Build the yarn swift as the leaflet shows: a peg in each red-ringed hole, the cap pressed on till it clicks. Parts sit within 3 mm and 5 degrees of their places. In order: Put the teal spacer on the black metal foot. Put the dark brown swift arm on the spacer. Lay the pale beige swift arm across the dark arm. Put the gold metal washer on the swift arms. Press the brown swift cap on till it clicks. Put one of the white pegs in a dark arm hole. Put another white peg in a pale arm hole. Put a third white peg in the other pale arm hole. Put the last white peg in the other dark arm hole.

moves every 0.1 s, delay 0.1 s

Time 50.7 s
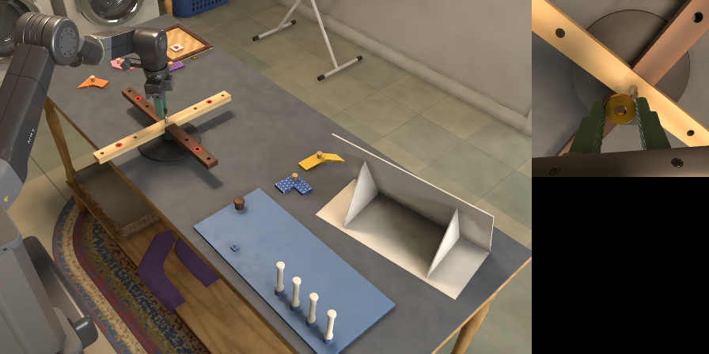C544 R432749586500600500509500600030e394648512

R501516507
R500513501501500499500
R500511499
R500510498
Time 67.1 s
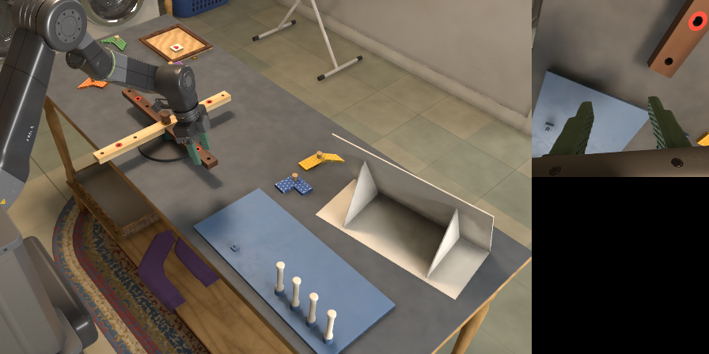C544 R469743524522597492532500595054e410620484

R528503450498505495500
R527504450498506495500
R527503450498506495500
R527503450498505495500
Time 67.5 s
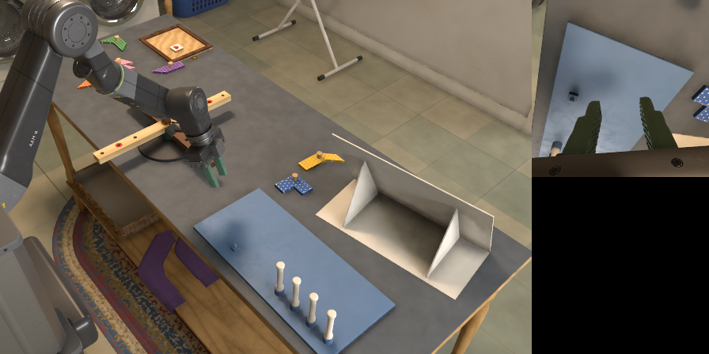C544 R482745502528595488540500592038e417618476

R527503450497505495500
R527503450497505494500
R527503451497505494500
R526503450497505495500
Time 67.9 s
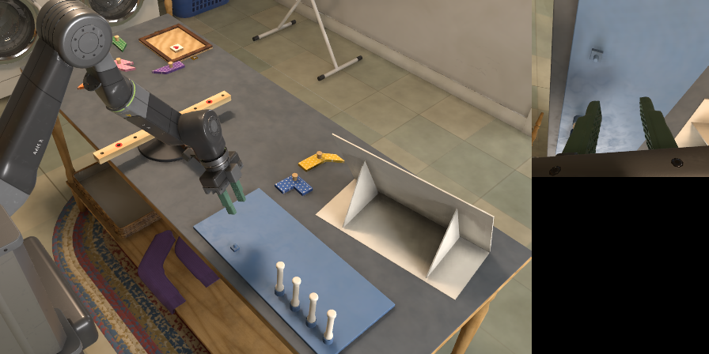C544 R494747480534592482547500588038e426618468

R526503450498506495500
R527503450498506495500
R527503450497505495500
R525504452496505495500
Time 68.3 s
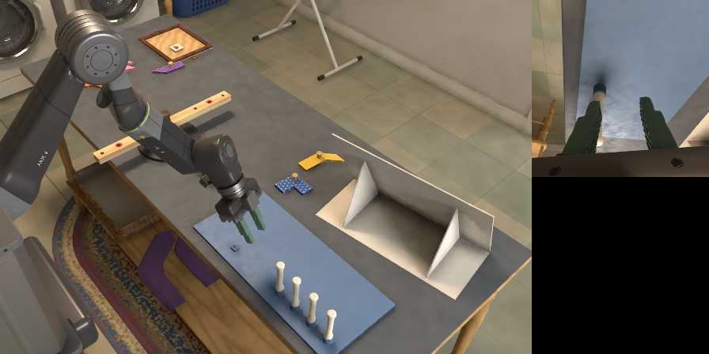C544 R507748458538589476554500584038e436620457

R519508462497504496500
R513511475498502497500
R506507488499501498500
R501501496
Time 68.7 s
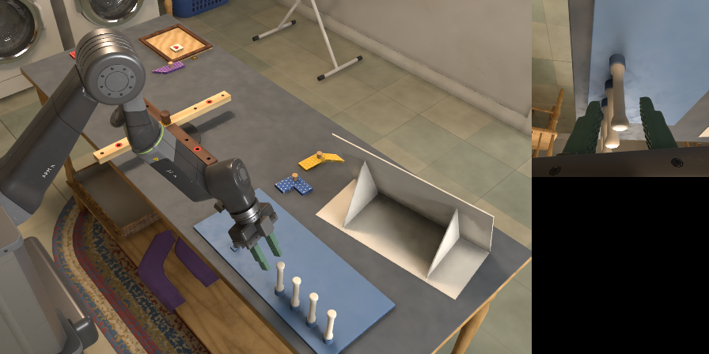C544 R513752446541587471557500582038e443624451

hold
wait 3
R498500501
R498500502
hold
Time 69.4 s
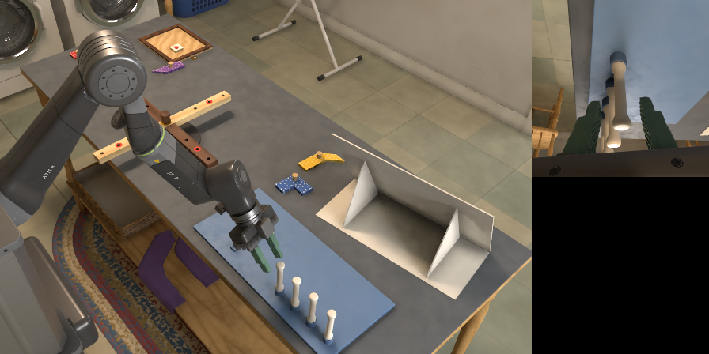C544 R513752446541587471557500582038e443624451

hold
hold
R502507497
R505515494
R508520493
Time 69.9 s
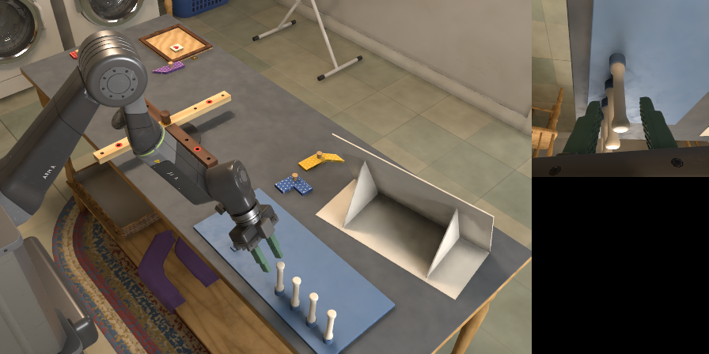C544 R514755446541587471557500582038e445627451

R509521493
R508520493
R506516494
R503508497
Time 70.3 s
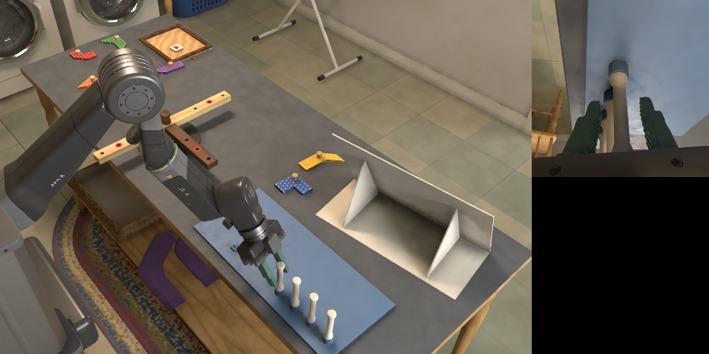C544 R518764443541587471557500582038e452634449

R500502499
hold
R498499500500500500462
hold
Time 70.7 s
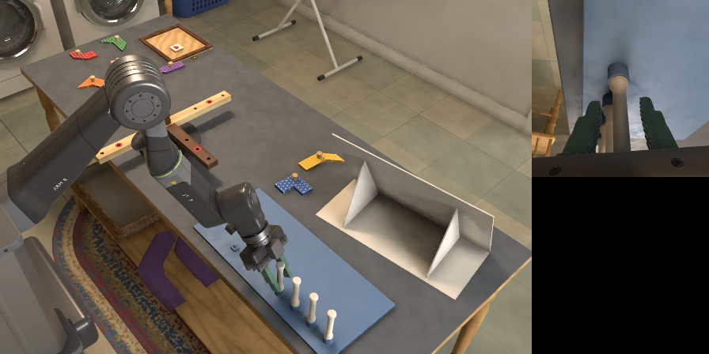C544 R519765442541587471557500582038e452635449

R499499500
hold
hold
hold
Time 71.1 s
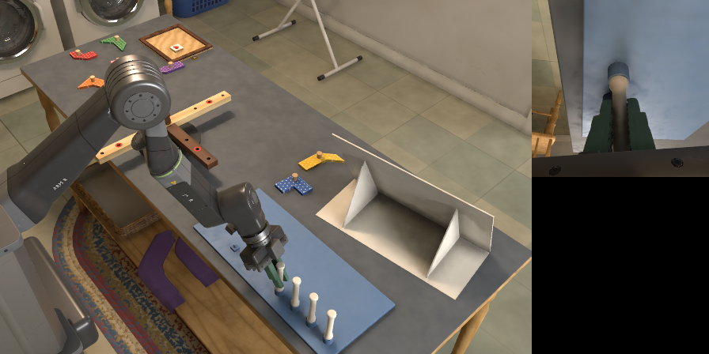C544 R519765442541587471557500582013e452635449

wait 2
R499489500
R499478500
R498467501
R496460502
R494452506500499500500
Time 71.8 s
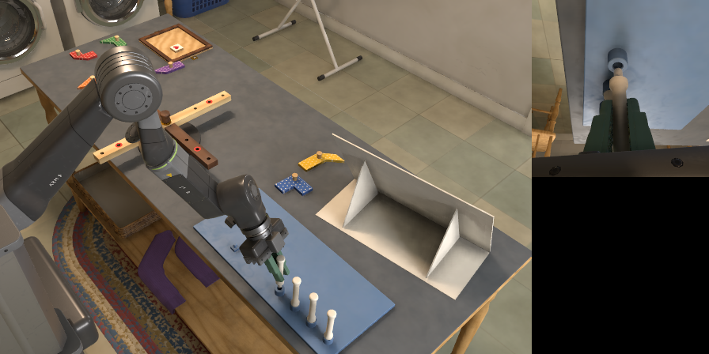C544 R519755442541587472557500582013e445626448

R492448512500498500500
R487450519500496500500
R483455526499494500500
R478463533499493500500
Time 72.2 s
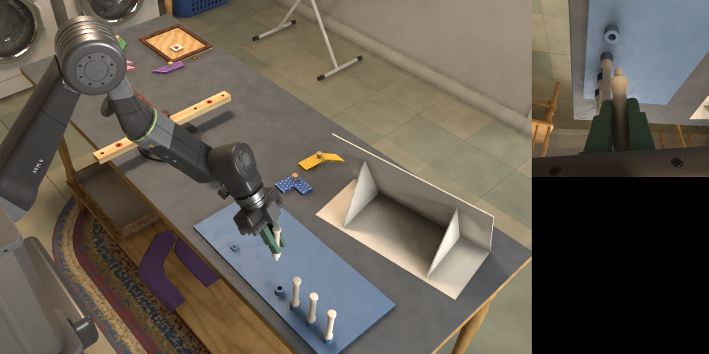C544 R514733449543587474553499585013e430612449

R474472539500492500500
R472482543500491500500
R471489546500490501500
R470496547500490501500
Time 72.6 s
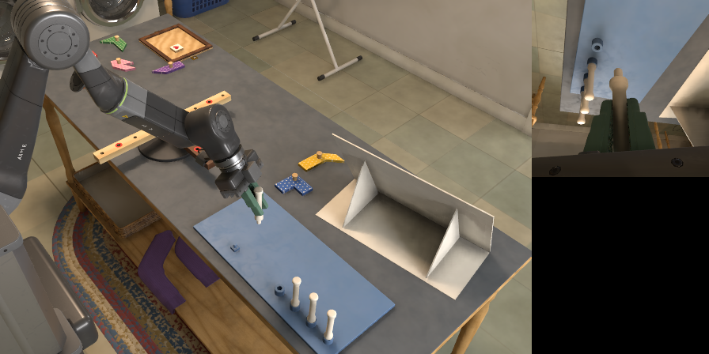C544 R504723466546586479542500591013e418606454

R469500548500490500500
R469502548501489500500
R469502547501489500500
R470502547500490500500
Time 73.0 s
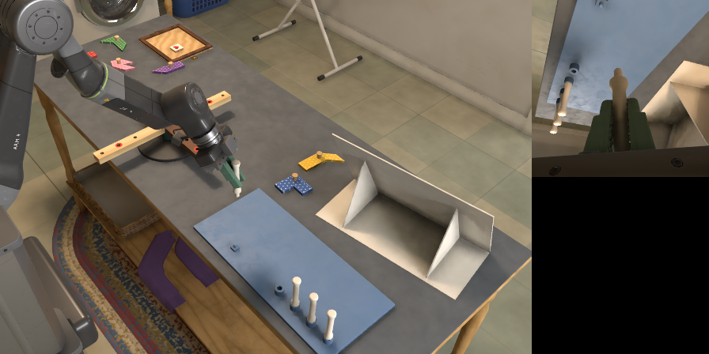C544 R490723487548587486527500596013e410605462

R470503547500490500500
R469503547501490500500
R469502547501489500500
R469502547500489500500
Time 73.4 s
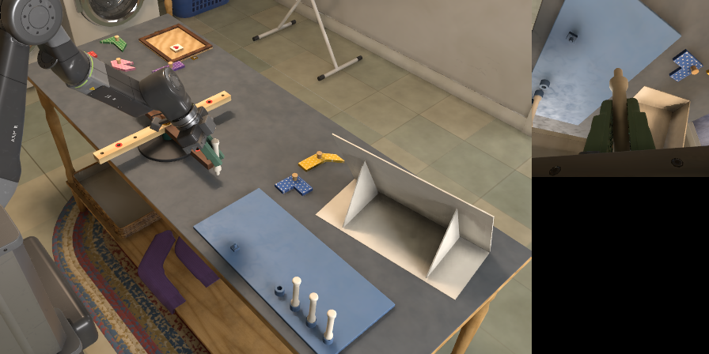C544 R477724508550586494512500599013e403606470

R470503547500490501500
R470503547500490501500
R469503547501490500500
R469503547501489500500
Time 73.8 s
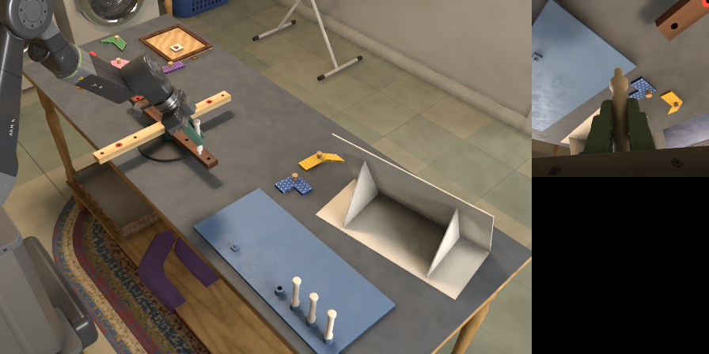C544 R464725529550587501496501600013e396609479

R469502547500489500500
R469502546500490500500
R469502546501490500500
R469502546501489500500
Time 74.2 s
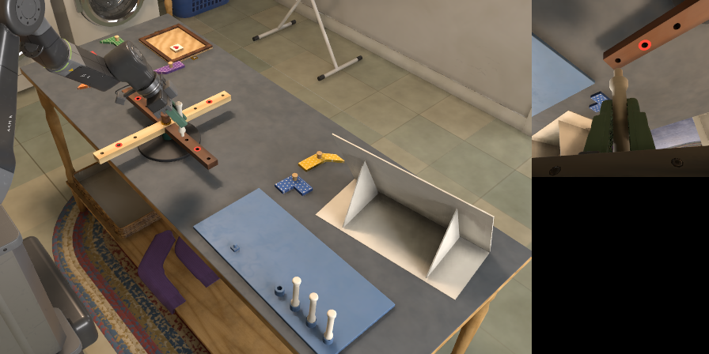C544 R451727550549586509481500598013e389614487

R469502547500489500500
R469503547500490501500
R470502546501490501500
R470502546501489500500
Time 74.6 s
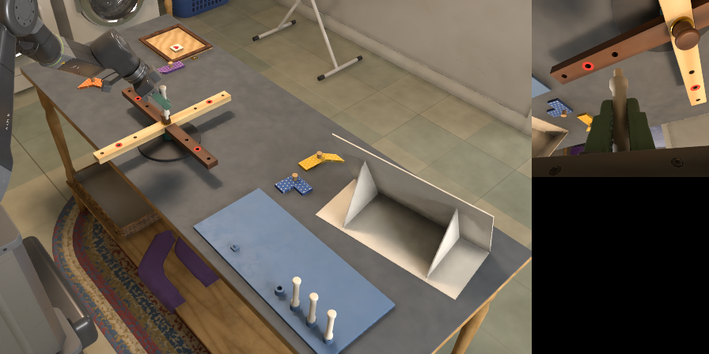C544 R437728571547587517466500594013e382620496

R469502546500489500500
R469502546500490500500
R469502546501490500500
R469502546501489500500
